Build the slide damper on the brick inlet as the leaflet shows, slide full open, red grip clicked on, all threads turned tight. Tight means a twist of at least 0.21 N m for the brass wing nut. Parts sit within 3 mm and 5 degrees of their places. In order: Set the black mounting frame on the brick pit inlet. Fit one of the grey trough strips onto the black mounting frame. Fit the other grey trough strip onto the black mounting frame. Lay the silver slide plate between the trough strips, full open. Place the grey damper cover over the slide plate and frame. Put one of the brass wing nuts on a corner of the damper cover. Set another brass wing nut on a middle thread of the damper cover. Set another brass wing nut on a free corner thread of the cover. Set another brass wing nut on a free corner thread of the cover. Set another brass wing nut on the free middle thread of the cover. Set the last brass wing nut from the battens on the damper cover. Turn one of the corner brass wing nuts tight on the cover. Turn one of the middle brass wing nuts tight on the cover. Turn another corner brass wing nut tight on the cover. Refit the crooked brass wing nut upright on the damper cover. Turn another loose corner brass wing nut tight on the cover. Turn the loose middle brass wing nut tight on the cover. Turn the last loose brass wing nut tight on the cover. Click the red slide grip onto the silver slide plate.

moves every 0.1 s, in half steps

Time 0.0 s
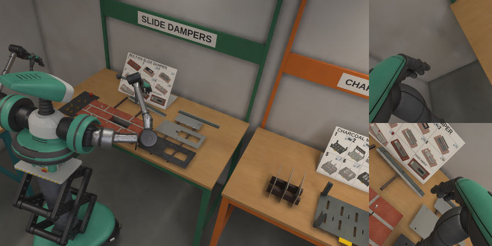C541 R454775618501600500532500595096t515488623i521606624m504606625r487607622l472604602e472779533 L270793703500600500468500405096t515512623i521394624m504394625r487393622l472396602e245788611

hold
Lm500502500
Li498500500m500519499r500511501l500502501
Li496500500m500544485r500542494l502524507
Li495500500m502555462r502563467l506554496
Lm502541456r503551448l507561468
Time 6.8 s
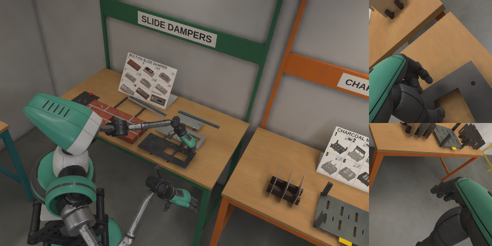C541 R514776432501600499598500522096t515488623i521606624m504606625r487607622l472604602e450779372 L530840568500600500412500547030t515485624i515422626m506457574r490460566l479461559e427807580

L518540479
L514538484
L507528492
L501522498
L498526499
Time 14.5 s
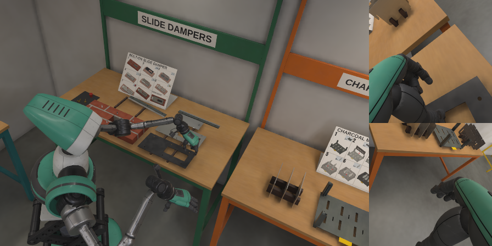C541 R514775432501600499598500522096t515488623i521606624m504606625r487607622l472604602e450779372 L532829565501600500412501547031t515486624i515424626m507456574r490460566l479461559e432803578

L500442500
L500468500
L499486502
hold
hold
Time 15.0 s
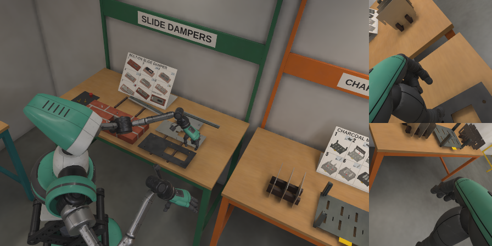C541 R514776432500600499598500522096t515488623i521606624m504606625r487607622l472604602e450779372 L532820565500600500412500547028t515483624i515424626m507456574r490460566l479461559e433799579

L500502500i500499500
L500514500t500501500
L500530500
L500556500i500499500
L500572500502502501500
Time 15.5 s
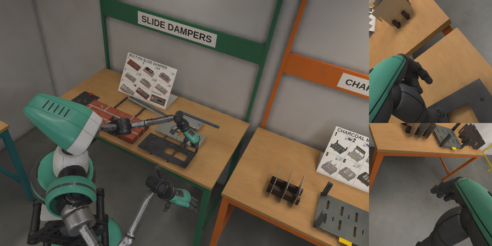C541 R514776432501600499598500522096t515488623i521606624m504606625r487607622l472604602e450779372 L532829565500600500412500547029t515484624i515423626m507456574r490460566l479461559e432802578

L497564501
L499542502
L500520500
hold
hold
hold
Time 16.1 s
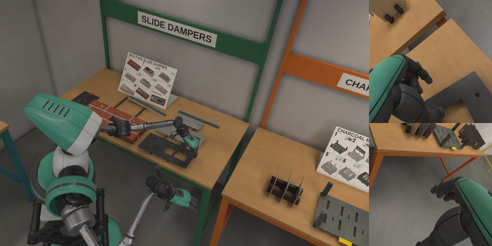C541 R514776432501600499598500522096t515488623i521606624m504606625r487607622l472604602e450779372 L533837565500600500412500548029t515484624i515422626m507456574r490460566l479461559e431805577

L498512499
L499526497
L501540498
L501546498
L501540498
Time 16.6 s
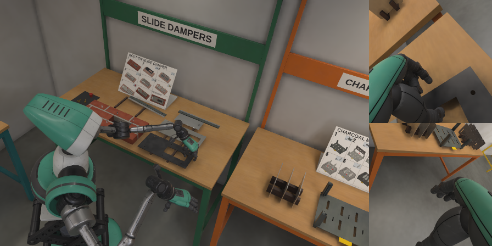C541 R514776432500600499598500522096t515488623i521606624m504606625r487607622l472604602e450779372 L533844565500600500412500548029t515484624i515422626m507456574r490460566l479461559e430807576

L500530500
L498522499
L497524501
L497524501
hold
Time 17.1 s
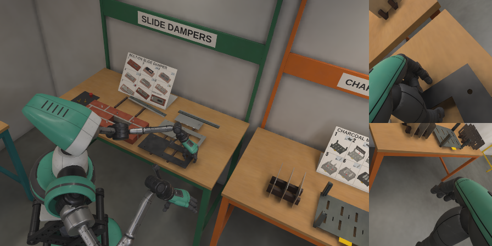C541 R513775431501600499598499522096t515488623i521606624m504606625r487607622l472604602e450779372 L533847564501600500412501548029t515484624i515423625m507456574r490460566l479461559e430808575

hold
Li501498500
Lt501500501
L497518501
L497514501t500498501i500502501
L497512501t500496500i500504500
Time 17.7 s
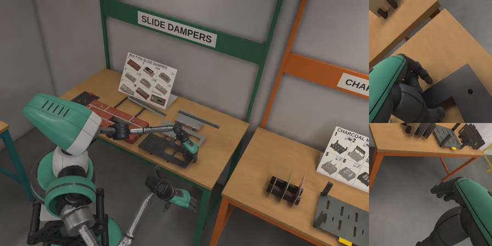C541 R513776432501600499598500522096t515488623i521606624m504606625r487607622l472604602e450779372 L533847564500600500412500548029t515483625i515423625m507456574r490460566l479461559e430808575

Lt500495500i500504500
Li500505500
Lt500494500
Li500505500
Lt500494500i500506500
Lt500494500i500506500
Li501507500
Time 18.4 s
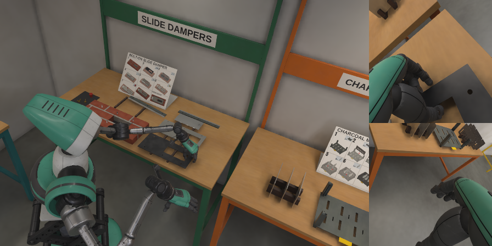C541 R513775432501600499598500522096t515488623i521606624m504606625r487607622l472604602e450779372 L533847564501600500412500548024t515480625i514426626m507456574r490460566l479461559e430808575

Lt501498499i501508499
Li501508499
Li500508499
Lt500499500
Lt500499500
Li501507500
Li501507500
